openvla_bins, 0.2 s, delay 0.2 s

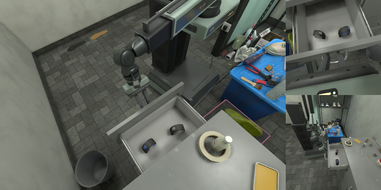R 12 49 673, 33 75 57, -82 53 -22, 28. Camera 1351, -10 -50 -86

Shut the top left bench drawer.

149 153 111 128 128 128 64
